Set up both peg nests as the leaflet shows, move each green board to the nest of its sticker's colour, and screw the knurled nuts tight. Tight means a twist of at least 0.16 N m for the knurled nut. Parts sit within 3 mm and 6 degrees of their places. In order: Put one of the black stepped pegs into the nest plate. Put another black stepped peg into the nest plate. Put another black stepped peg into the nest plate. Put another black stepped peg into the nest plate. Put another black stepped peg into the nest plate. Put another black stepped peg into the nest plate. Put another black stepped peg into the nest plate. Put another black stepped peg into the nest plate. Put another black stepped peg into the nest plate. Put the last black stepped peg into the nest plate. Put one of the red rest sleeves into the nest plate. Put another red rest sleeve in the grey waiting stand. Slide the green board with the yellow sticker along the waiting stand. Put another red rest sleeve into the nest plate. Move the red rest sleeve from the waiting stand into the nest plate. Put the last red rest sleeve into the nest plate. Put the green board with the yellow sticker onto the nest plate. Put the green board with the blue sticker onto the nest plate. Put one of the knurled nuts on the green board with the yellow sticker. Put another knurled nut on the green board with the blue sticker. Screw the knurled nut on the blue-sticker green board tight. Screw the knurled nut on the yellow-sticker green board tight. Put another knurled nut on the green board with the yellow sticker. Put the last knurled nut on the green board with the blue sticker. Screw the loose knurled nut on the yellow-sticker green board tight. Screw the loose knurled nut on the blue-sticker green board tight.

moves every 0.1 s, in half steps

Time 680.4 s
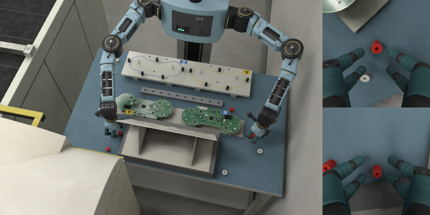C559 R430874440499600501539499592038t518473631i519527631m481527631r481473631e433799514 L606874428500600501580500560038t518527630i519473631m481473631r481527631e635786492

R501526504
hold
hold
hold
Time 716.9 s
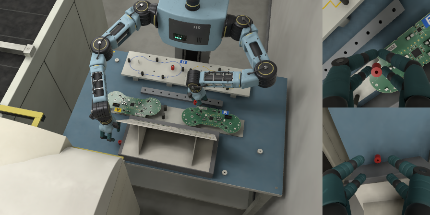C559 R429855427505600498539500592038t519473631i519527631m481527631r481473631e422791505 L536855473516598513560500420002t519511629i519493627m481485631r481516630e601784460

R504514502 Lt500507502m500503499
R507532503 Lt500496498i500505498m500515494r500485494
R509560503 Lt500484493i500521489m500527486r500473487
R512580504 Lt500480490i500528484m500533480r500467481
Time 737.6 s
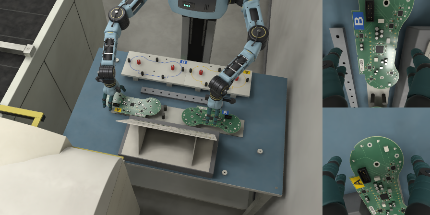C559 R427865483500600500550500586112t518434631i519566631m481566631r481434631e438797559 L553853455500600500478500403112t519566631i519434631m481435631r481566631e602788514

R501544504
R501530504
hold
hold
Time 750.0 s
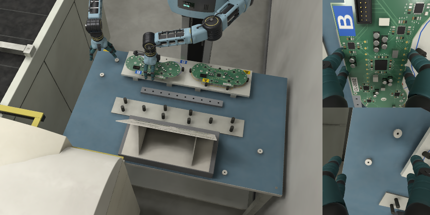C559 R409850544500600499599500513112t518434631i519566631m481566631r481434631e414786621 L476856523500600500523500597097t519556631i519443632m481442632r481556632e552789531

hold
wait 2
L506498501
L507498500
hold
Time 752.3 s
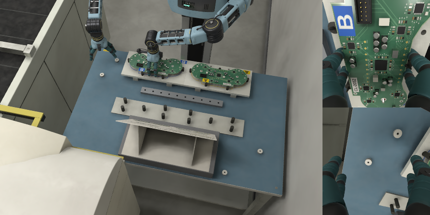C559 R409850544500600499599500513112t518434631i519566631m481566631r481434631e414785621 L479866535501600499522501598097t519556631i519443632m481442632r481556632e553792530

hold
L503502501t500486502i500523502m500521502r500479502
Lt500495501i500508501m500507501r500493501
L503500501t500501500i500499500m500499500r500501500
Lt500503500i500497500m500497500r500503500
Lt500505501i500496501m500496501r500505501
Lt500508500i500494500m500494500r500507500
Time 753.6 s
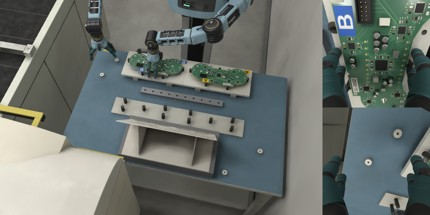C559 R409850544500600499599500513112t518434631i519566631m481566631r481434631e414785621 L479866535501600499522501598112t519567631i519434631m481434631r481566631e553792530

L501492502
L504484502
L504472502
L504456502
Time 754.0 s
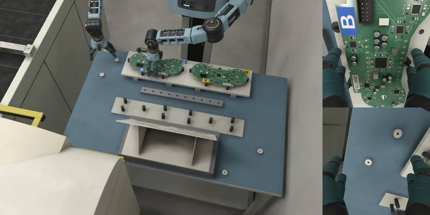C559 R409850544500600499599500513112t518434631i519566631m481566631r481434631e414785621 L479864535501600499522501598112t519567631i519434631m481434631r481566631e553791530

L504442502
L502434503
L503436501
L501454502
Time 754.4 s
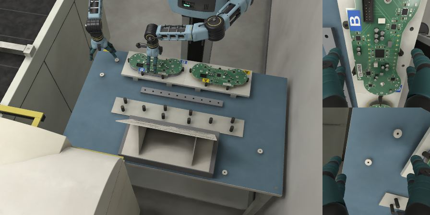C559 R409850544500600499599500513112t518434631i519566631m481566631r481434631e414785621 L479854535501600499522501598112t519567631i519434631m481434631r481566631e554787529

L503472501
hold
hold
hold
hold
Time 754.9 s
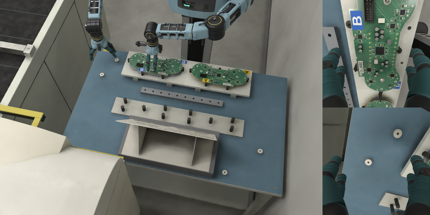C559 R409850544500600499599500513112t518434631i519566631m481566631r481434631e414785621 L479852535501600499522501598112t519567631i519434631m481434631r481566631e554785528

R511500519498520501500t500513501i500488500m500488500r500512500 L529500482498510497500t500488500i500513500m500512500r500488500
R521504537497540502500t500513501 L557500463495518496500e541486472
R530508554495560503500t500511499i500490499m500490499r500510499 L589500439492528496500t500489500i500512500m500511500r500489500e569482455
R537510564495570503500t500509499i500491499m500491499r500509499 L609500425491534494500t500490499i500511499m500510499r500490499e590478450
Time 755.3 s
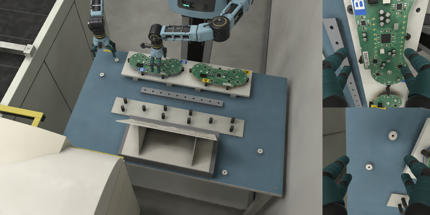C559 R411851549499600497600501492090t518448631i519554631m481555631r481446631e415784625 L487852529503600496531503595091t519554631i519447631m481446632r481554632e560784525

R538510569495576503500t500510499i500490499m500490499r500510499e519492567 L620500420490538492500t500489500i500512500m500511500r500490500e598478452
R539512570494578502500t500512500i500489500m500489500r500511500 L622500416489538491500t500489500i500512500m500511500r500490500e601478460
R537512572494580502500t500512500i500488500m500488500r500512500 L624500415489538491500t500488500i500512500m500511500r500489500e605478466
R537512572494580502500t500512500i500488500m500488500r500512500 L624502415489538491500t500489500i500512500m500511500r500489500e606480473
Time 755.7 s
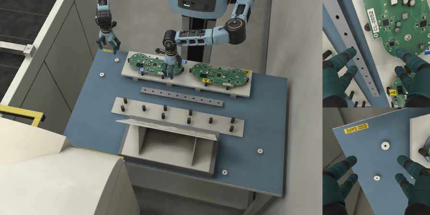C559 R417853560495600495587502451063t518462631i519541631m481542631r481459631e418782636 L506852515505599489550507586062t519539631i519461631m481459631r481542632e576780517

R537512572494580502500t500511500i500488500m500488500r500512500 L625500414489538491500t500488500i500512500m500511500r500489500
R539510570494578502500t500505500i500489500m500489500r500511500 L625502414489540491500t500495500i500505500m500511500r500489500
R538510566494576502500t500504500i500495500m500495500r500505500 L625500414489540491500t500495500i500505500m500505500r500495500
R534510559496568501500i500496500m500495500r500504500 L625502414489540491500m500505500r500495500
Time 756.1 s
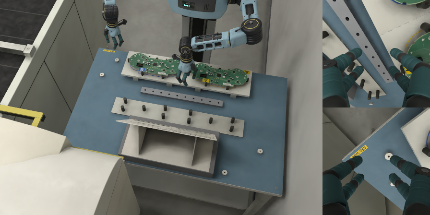C559 R422854570491599494560501420045t518470631i519531631m481531631r481469631e424780647 L525853501505598482568510573045t519530631i519469631m481469632r481532632e594778515

R525506543498548501500t500507499i500492499m500492499r500508499 L625500414489538491500t500493498i500510498m500508498r500491498e605486508
Rt500501500i500498500m500497500r500502500 L625502414489538491500t500499500i500501500m500502500r500498500e602484515
R507500510500512500500 L624500415489538491500i500500501
Rm500502500 L624500415489538491500i500498501
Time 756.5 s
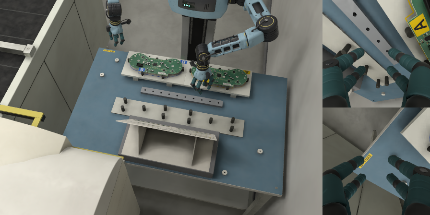C559 R425855575490599495546500411039t518472631i519528631m481527631r481472631e426778650 L544853487505597475582510556040t519528631i519472631m481472631r481528631e610776516

L624500415489538491500i500499500m500499500r500501500
L625502417487538492500
L625500417488540494500
L626502415488540494500e582504541
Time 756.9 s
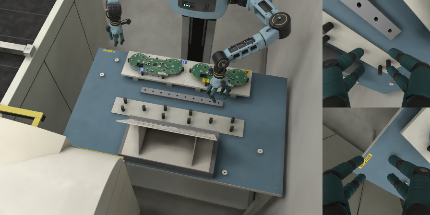C559 R425855574491599495545500411040t518472631i519528631m481529631r481472631e426778650 L563853473502595468592510537041t519529631i519472631m481471631r481529631e626777521

L625502414487538492500
L625500414487538492500
L624500415487538492500
L624500415487538492500
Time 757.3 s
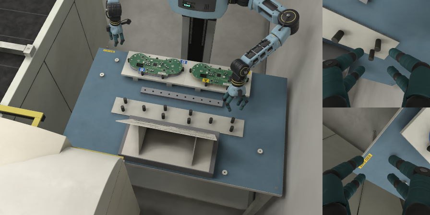C559 R425855574491599495545500411040t518472631i519528631m481529631r481472631e426778650 L582853459499593463598508516041t519529631i519472631m481471631r481529631e636778527

L625502417487538492500e535510527
L625502414487538492500
L625500414487540492500
L624500415487538492500
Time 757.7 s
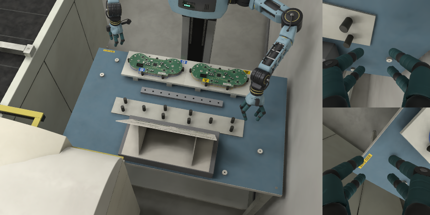C559 R425855574490599495545500411040t518472631i519528631m481529631r481472631e426778650 L601854445494591458600505495041t519529631i519472631m481471631r481529631e641780531

L614498422487536492500
L599498432488530494500
L568498454491522494500
hold
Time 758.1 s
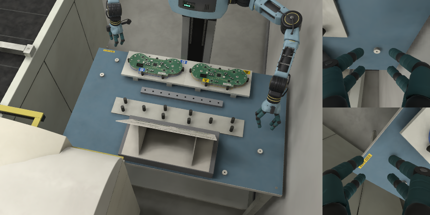C559 R425855574490599495545500411040t518472631i519528631m481529631r481472631e426778650 L615854435490589455598501479041t519529631i519472631m481471631r481529631e642783531

L513498491
hold
hold
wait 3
R499500503
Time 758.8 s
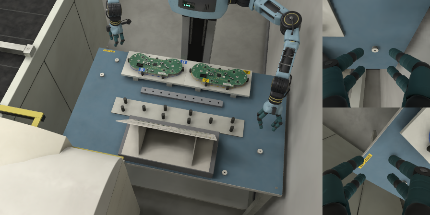C559 R425855574490599495545500411040t518472631i519528631m481529631r481472631e426778650 L616854434490588454597500478041t519529631i519472631m481471631r481529631e641784531

R498500501 L497500502
hold
hold
hold
hold
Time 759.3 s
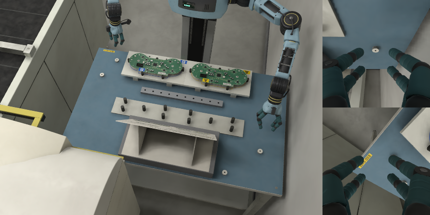C559 R424855574490599495545500411040t518472631i519528631m481529631r481472631e426778650 L616854434490588454597500478041t519529631i519472631m481471631r481529631e641784530

B501500500
B508500500
B521500500
B534499500
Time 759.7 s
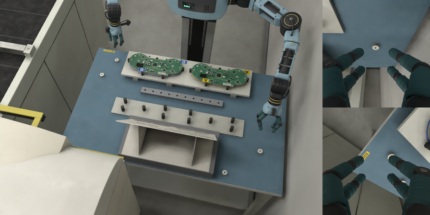C559 R424855572490599495545500411040t518472631i519528631m481529631r481472631e425779646 L615853432490588454597500478041t519529631i519472631m481471631r481529631e640784527

B539499501
B536500501
B525500500
hold
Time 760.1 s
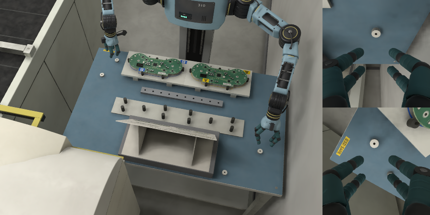C559 R420856554491599496546501411040t518472631i519528631m481529631r481472631e422778633 L611855414490589455597500478041t519529631i519472631m481471631r481529631e637784513

hold
hold
hold
hold
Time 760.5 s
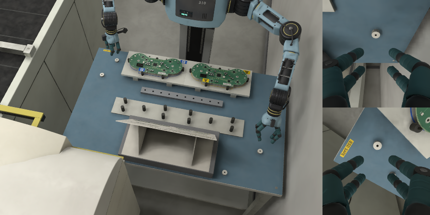C559 R420855557490599495546500411040t518472631i519528631m481529631r481472631e422778633 L612853417490588454598500478041t519529631i519472631m481471631r481529631e637784513

hold
hold
hold
hold
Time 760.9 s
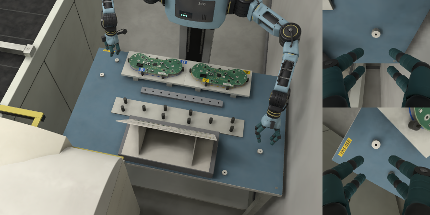C559 R420855557490599495546500411040t518472631i519528631m481529631r481472631e422778633 L611854417490588454597500478041t519529631i519472631m481471631r481529631e637784513

hold
hold
R499516498 L497516492
R497536499 L496534483
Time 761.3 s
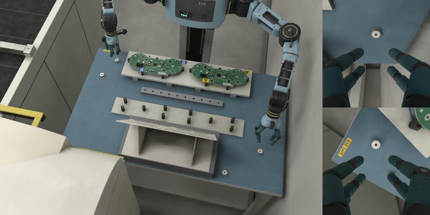C559 R420856556490599495546500411040t518472631i519528631m481529631r481472631e422779632 L611855416490588454597500478041t519529631i519472631m481471631r481529631e636784513

R496564501 L493560468
R494584499 L491578458
R494590499 L489586459
R497584499 L490584468
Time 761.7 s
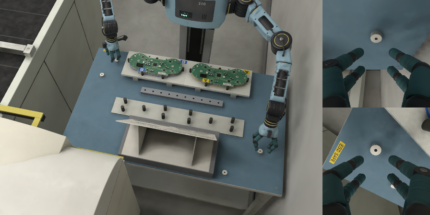C559 R419869556490599496545500411040t518472631i519528631m481529631r481472631e418779627 L610867410489589455597500477041t519529631i519472631m481471631r481529631e628791507

R498570501 L495574482
R499554503 L498560494
R501534504 L500540500
R502518503
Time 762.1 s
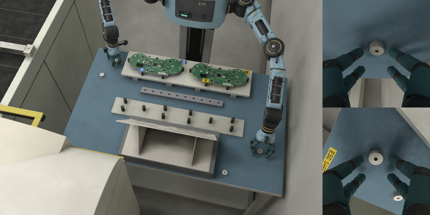C559 R419877556490599496546500411040t518472631i519528631m481529631r481472631e416781622 L609876408489588454597500478041t519529631i519472631m481471631r481529631e621798504

hold
hold
hold
hold
Rt500512500i500488500m500488500r500512500 Lt500488500i500512500m500512500r500488500
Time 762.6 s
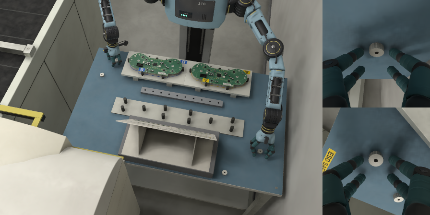C559 R419878556490599495546500411040t518472631i519528631m481528631r481472631e415781622 L609876408490588454597500478041t518529631i519472631m481471631r481528631e621799504

R500500500 L501502502
Rt500510500i500489500m500489500r500511500 Lt500491500i500509500m500509500r500491500
Rt500506498i500489497m500490497r500510497 L499502503t500489496i500515495m500515495r500485495
Rt500513495i500478491m500481492r500520492 Lt500480491i500527487m500527487r500473487
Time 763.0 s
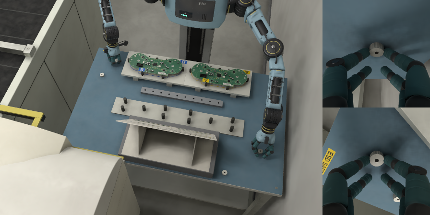C559 R419878556491599495546500411021t518483631i519520632m481516631r481484631e415781622 L609876408490588454597500478020t518519631i519482631m481484631r481516631e620799504

Rt500518491i500470484m500474486r500526485 Lt500476489i500532483m500531483r500469483
Rt500517493i500473487m500482491r500519490 Lt500479491i500530484m500520489r500480488
Ri500474488m500487494r500513493 Lt500481492i500529486m500516491r500483491
Rt500515494i500475489m500489495r500511495 L501500502t500483493i500527487m500514492r500485492
R501498502 L501498502i500526488m500513493r500486493
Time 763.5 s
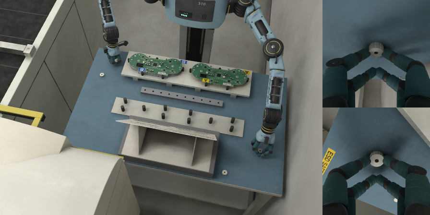C559 R419878556490599495546500411017t518484630i519518631m481506627r481495627e415781622 L609876408490588454597500478017t518516630i519483630m481495626r481505627e621799504

R501484502t500514495i500476490m500490495r500510495 L501488502t500484494i500525488r500487493
R502462503t500513495i500477491m500491496r500509496e511498519 L501474502t500487495i500521491m500509496r500491495
R504428502i500478491m500492496r500508496e520492540 L502452506t500493498i500513495m500501500r500499499
R506402505t500512496i500479492m500493497r500507497 L504434512t500495499i500510497m500498501r500501501e534452511
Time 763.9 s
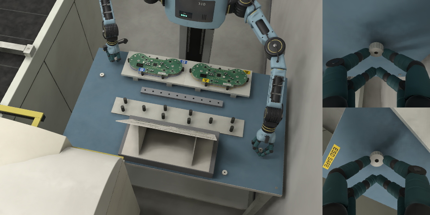C559 R419871556490599495545500411018t518484630i519518631m481506627r481494627e417780625 L609872408490588454598500478018t518517630i519483630m481494627r481506627e622797505

R511392505i500480492m500494497 L507418524r500501501
R517396500500496500500t500511496i500481492r500506497 L508410536t500492498i500513496m500501500r500498500
R530418487500490500500i500482493m500495498r500505497 L508412543t500491497i500515495m500504498r500496498
R547440470502484499500t500510497i500483494m500496499r500504498 L503422547t500490497i500516494m500505498r500495498
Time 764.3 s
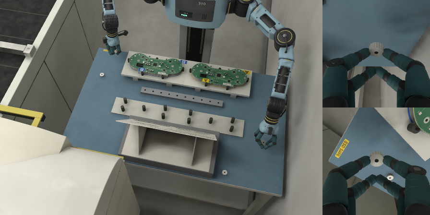C559 R422856555490599495548500412018t518484630i519518631m481506627r481494627e421778631 L610859413490588454598499478018t518517631i519483631m481493627r481506628e631788509

R571464448502476499500 L495436552i500517493m500506497r500495497
R591480430502468499500 L486454561t500489496r500494497
R605490420499462498500t500509497i500484494m500497499r500503499 L473470574501498502500r500495497
R614494415499458498500i500486495m500498499r500502499 L464482588501496502500t500490497i500516494m500504498r500496498
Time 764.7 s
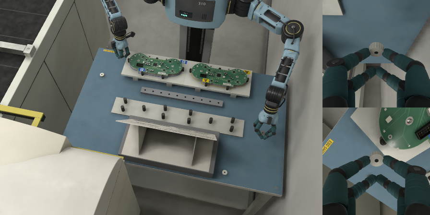C559 R435853544492599494562501421018t518483631i519518631m481507628r481494627e414781620 L608852422490588454598499479018t518517631i519483631m481494627r481506627e640783516

R619494411499458498500t500508497i500487495m500499499r500501499 L455488601i500515494e545488551
R620494410499456498500t500507498i500487496m500500499r500501500 L450492607500496500500
R620494410497456499500i500488496r500501500 L448494611503496501500t501491497m500503499r500497499
R620494410497456499500e505534331 L446494612503496501500i500514495
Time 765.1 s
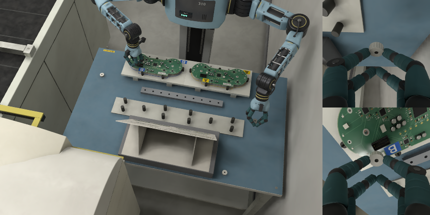C559 R454852529493599492578501438019t518483631i519518631m481508627r481493628e409788595 L600851439492588453598499481018t519517631i519483631m481493627r481506627e647782524

R620494410497458499500m500499500e522526332 L447494614503496501500t500492497m500502499r500498499
R620494410499456498500 L447494614501496502500i500513495
R619494411500456500500 L447494614500496500500
R619494408499456498500 L447494614500496500500i500514495
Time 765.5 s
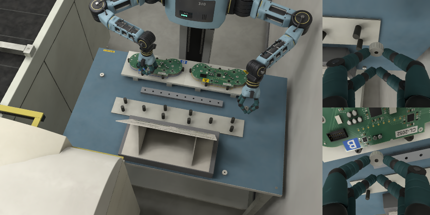C559 R472851515495600492591501458019t518483631i519518631m481508628r481493628e413793569 L592850456493588453599499483018t518517631i519483631m481493627r481507627e652783531

R619492408497456499500 L446494612500496500500t500491497i500515494m500503498r500497498
R617494410497458499500 L448494608501496502500r500496498
R605494420497462499500t500507498m500501500r500500499 L455494597501496502500m500504498
R590496433499468498500i500489496r500499500 L462496579i500516493r500496498
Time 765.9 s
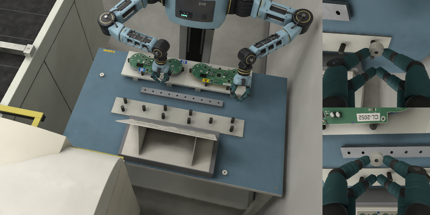C559 R490850501497600491598501479019t518483631i519518631m481508628r481493628e425795548 L585849472493588453599500486018t518517631i519483631m481493627r481506627e654785535

R560496456499478498500 L476498553t500490497i500517493m500505498r500495498
Ri500488496m500499500r500501500
Rt500508497i500487495m500498499 L493498515502500499500t500491497i500514494m500503499r500497499
Rr500502499 Lt500495498i500509497m500498501r500502501
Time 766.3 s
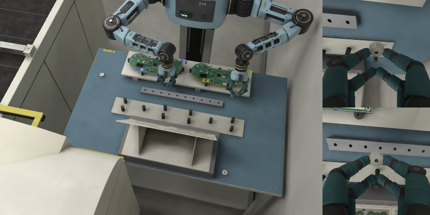C559 R496850496498600491599501486019t518483631i519518631m481508628r481493628e432795542 L583849477493588453599500486018t518517631i519483631m481493627r481506627e654785535

L498498504t500496499i500507498m500496502r500504502
R498500501497500499500
Ri500486495m500498499r500502499 Lm500498501
Rt500509497m500497499 Li500508497
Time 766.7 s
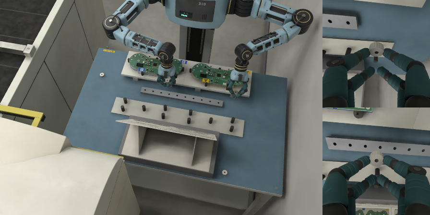C559 R496850496498599490599500486018t518483631i519518631m481508627r481494627e432795542 L583849477494588454599500486019t518518631i519483631m481490629r481509629e654785535

Ri500485495
Rr500503499
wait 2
R497498502t500508498i500486495m500498500r500501500
hold
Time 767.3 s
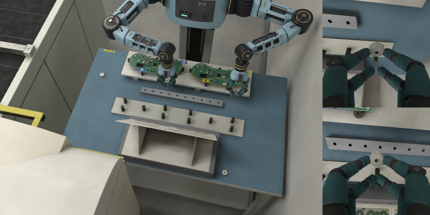C559 R496850496498599489599500486018t518483631i519518631m481507628r481494628e431795542 L583849477494588454599500486019t518518631i519483631m481490629r481510629e654785535

hold
Rt500507498i500488496m500501500r500500499
Rt500506498i500490497m500502501r500498501
R499500503t500505498i500492497m500504501r500497501
Rt500504499i500493498r500496502
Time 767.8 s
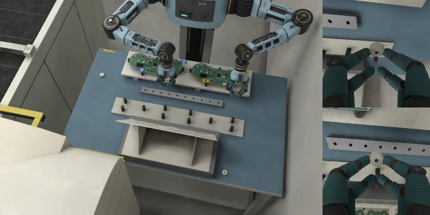C559 R496850496498599489599500486019t518483631i519518631m481510629r481491628e431795542 L583849477494588454599500486019t518518631i519483631m481490629r481510629e654785535

Rm500503501 B496500500
Rt500505498i500491497m500500499r500500499 B484500500
R499498506t500506498i500490497m500498500r500502499 B469500500
Rm500498499 B455500500
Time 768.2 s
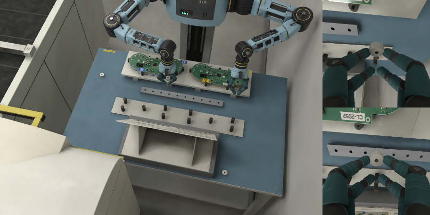C559 R497851504499599490599500486019t518483631i519518631m481510629r481491628e433795549 L584849484494589454599500486019t518518631i519483631m481490629r481510629e655785541

Rt500508497i500486495m500495498r500505498 B447500500
B445500500
Rm500497499 B450501500
Rm500499500r500501500 B461501500
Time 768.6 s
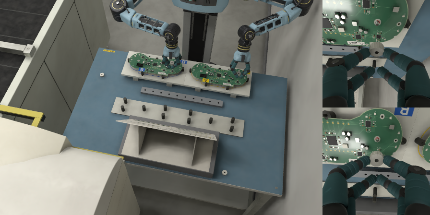C559 R503850527498599489599500486019t518484631i519518631m481507628r481493627e438795570 L590848508494588453599500486019t518518631i519483631m481490629r481510629e661785562

B477500500
hold
R495504493502500499500t500507498i500487496
Ri499488496
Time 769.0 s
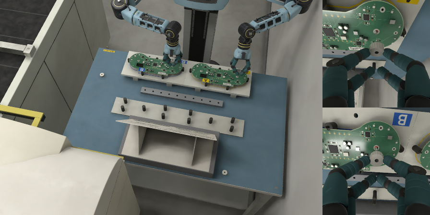C559 R503851529499599490599500486019t518483631i519518631m481508628r481493628e439795576 L591849510494588454599500486019t518518631i519483631m481490629r481510629e662785568

Rm500500499r500500499
Rt500506498m500501500r500499500
Ri499489496
Rt500507498i499488496m500499500r500501500
